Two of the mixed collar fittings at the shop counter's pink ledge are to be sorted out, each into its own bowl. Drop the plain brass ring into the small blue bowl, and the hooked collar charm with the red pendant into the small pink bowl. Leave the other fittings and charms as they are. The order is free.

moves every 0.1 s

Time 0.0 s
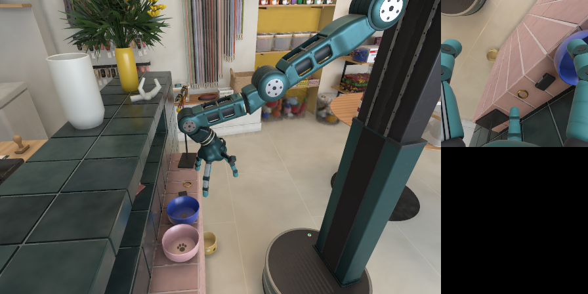C531 R493639424500600500403500475148t500416653i573542653m427542653e536556430

hold
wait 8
R499500501500500501500
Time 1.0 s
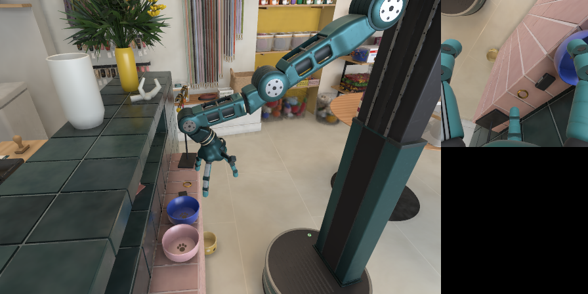C531 R493639424500600500403500475148t500416653i573542653m427542653e536556430

R492501504498499504500t500506500i496498500m504498500
R485501509496499509500t500512500i494496500m506496500
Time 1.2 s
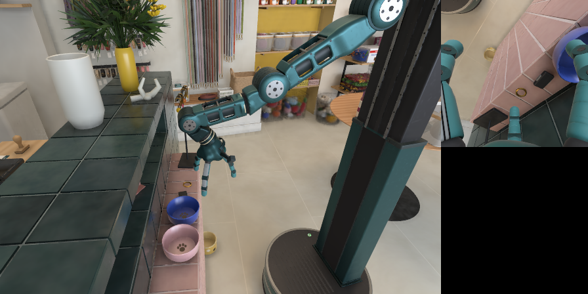C531 R491639425496600498403496475145t500420653i570540653m430540653e537557430

R481499512495499513500t500511500i490494500m510494500
R482498514494499516500t500508500i491495500m509495500
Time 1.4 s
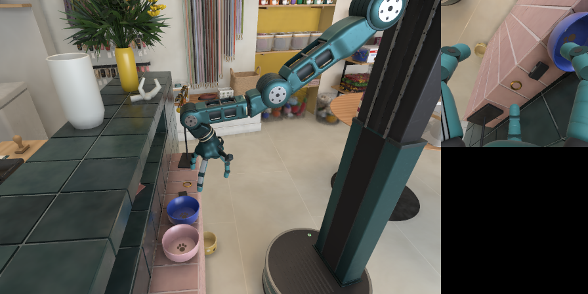C531 R486638428486599494405485474129t500428653i564537653m436537653e540562433

R484494514494499518500t500506500i491495500m509495500
R489491514494499519500t500505500i491495500m509495500
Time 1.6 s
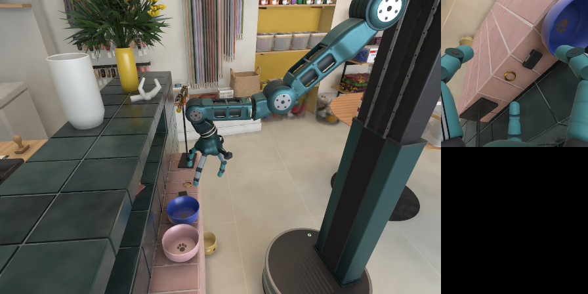C531 R483637431473596490408471475119t500432653i558534653m442534653e546569436

R493488515494499521500t500505500i491495500m509495500
R495485516494499522500t500506500i491495500m509495500
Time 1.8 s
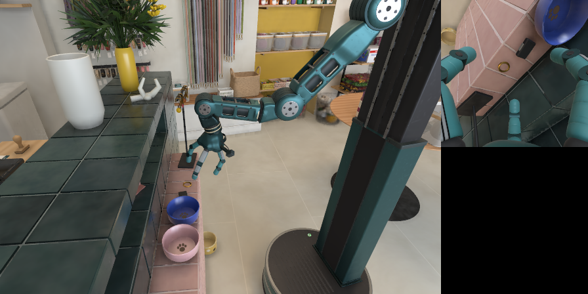C531 R481634434458590485414456476108t500435653i553530653m447530653e554575439

R498481518494499524500t500507500i491495500m509495500
R499478518494499525500t500508500i490494500m510494500
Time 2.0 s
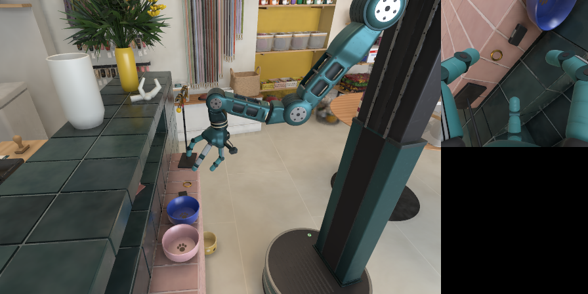C531 R481630438443580481423440477096t500440653i547527653m453527653e562581442

R500476518494500526500t500508500i490494500m510494500
R500475518493500527500t500508499i490494495m510494495
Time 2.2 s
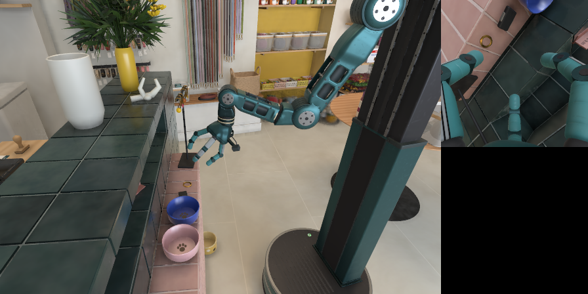C531 R480624442429567477436426480083t500445653i541524653m459524653e571586444

R501475518494499526500t500508500i491495492m509495492
R501475518494499526500t500508500i496498495m504498495
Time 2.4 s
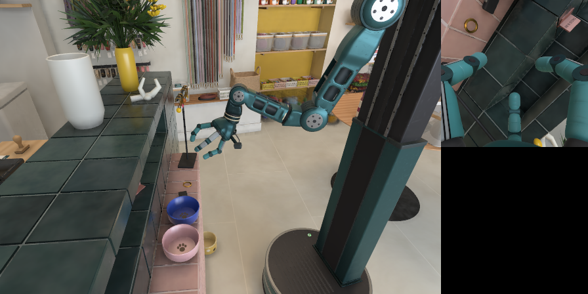C531 R480618445418551474452414483070t500450653i534520647m466520647e580589445

R502474517494500526500t500511494i498499496m502499496
R503474517494501526500t500503499i496498498m504498498
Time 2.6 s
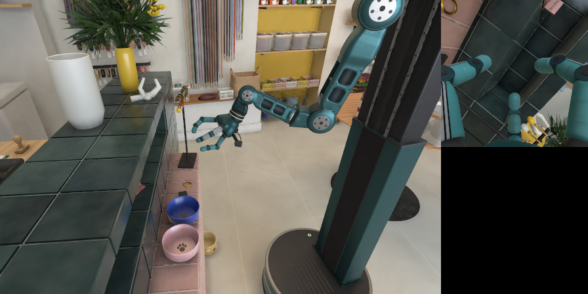C531 R480613448412538473465407486066t500455651i534520646m466520646e587591446

R503473517494501527500t500513499i484491493m516491493
R503473517495501527500t500504495i500500499m500500499
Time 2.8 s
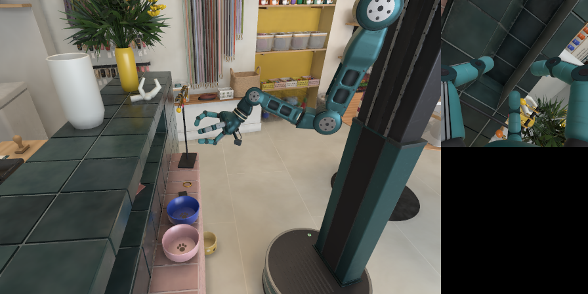C531 R481605453405513472488401492048t500462650i525515642m475515642e593592445

R503472517495502526500t500509497i494497498m506497498
R503472516495503526500t500496499i508505503m492505503
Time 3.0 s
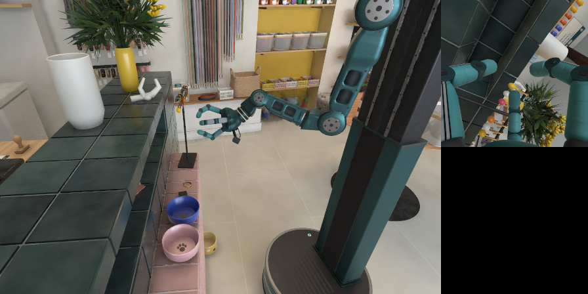C531 R481598456404494473507400495048t500465647i527515643m473515643e597593445

R504471516495503526500t500497498
R504470515495504526500t500497497
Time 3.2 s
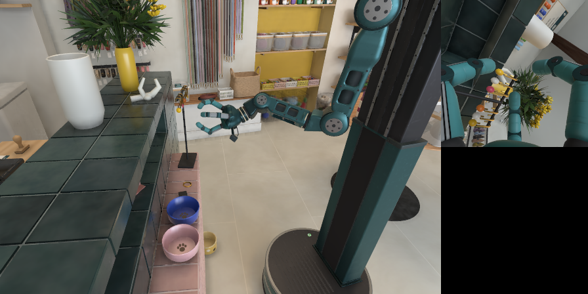C531 R482591460406475476526403498058t500462646i532518645m468518645e600593444

R505470515496505526500
R505471514496506524500
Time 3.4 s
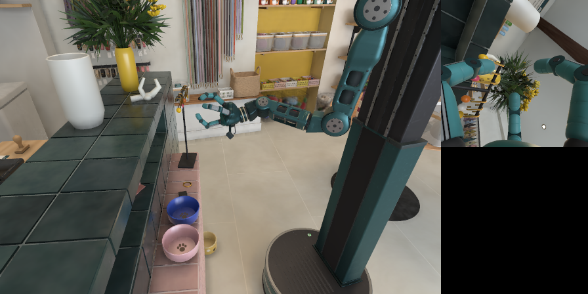C531 R483584463412457480544410499060t500462645i533519645m467519645e601593444

R506471513496506522500
R506472511496506520500
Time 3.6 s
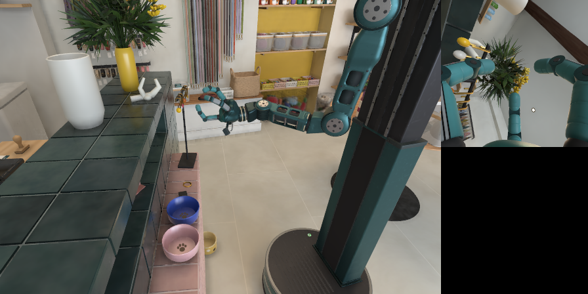C531 R485578466419444486557418499060t500462645i533519645m467519645e601593444

R506473510496506518500
R506474509496507517500
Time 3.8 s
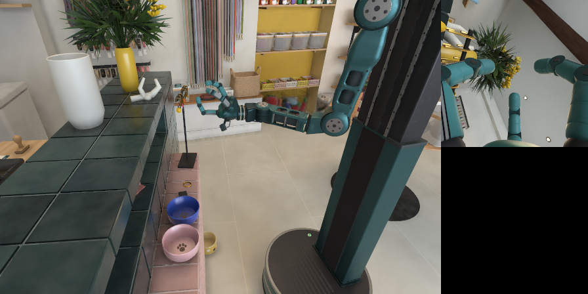C531 R486572468426433491567426499060t500462645i533519645m467519645e600593444

R506475508496507515500
R505478507496506513500
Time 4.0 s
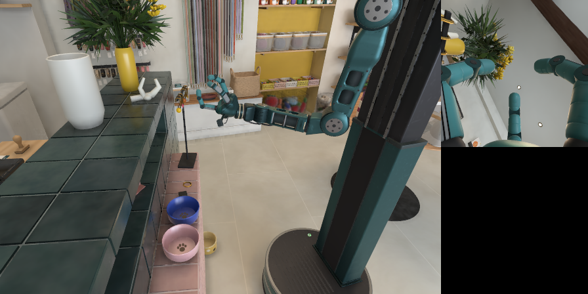C531 R488567470433426497574433497060t500462645i533519645m467519645e600593444

R504481506496505510500
R503484505497504508500
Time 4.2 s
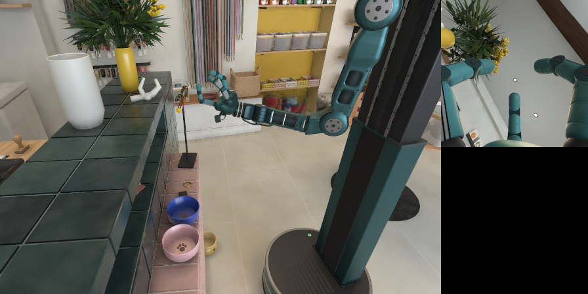C531 R489563472438421501578438496060t500462645i533519645m467519645e599593444

R503487503498503506500
R502491503499502504500
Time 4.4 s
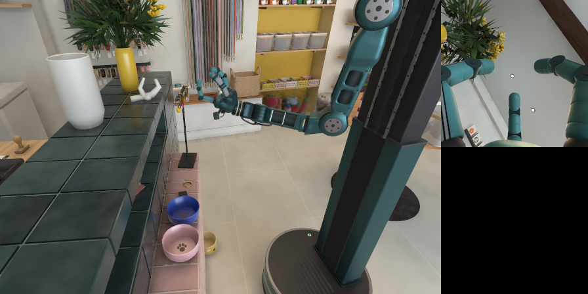C531 R489560472441419503581441495060t500462645i533519645m467519645e598593444

R501496502499501503500
hold
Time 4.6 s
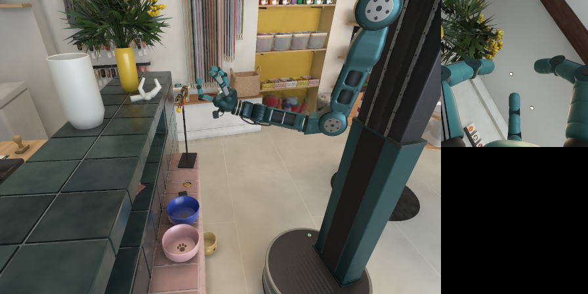C531 R490560473443418504582443495060t500462645i533519645m467519645e598593444

R500500500500500500500
hold
